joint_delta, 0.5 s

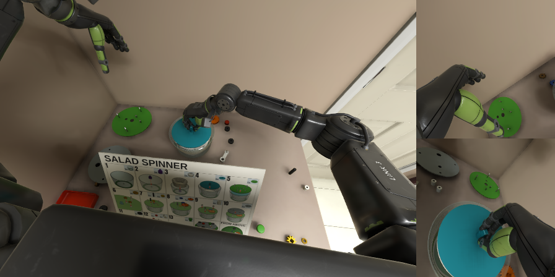R joints 71 12 -84 85 75 -48 0, 462 131 117, -3 11 -99, 31 95 9, 4, tips 15 38 123, 22 64 126, 6 49 123, -10 43 56, -22 42 51. L joints 86 67 -55 103 74 -89 32, 502 354 365, 1 0 -100, -100 0 -1, 96, tips 15 12 123, 21 -106 124, 4 -106 125, -13 -107 122, -28 -104 102. Torso joints 452. Base. Head 9 56. Camera 94 13 609, 55 8 -83, 15 -99 0

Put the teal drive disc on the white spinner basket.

R498499485495500517500496t503519493i498476490m501503502r500500500l501499501 L500500500500500501500500 B500500500
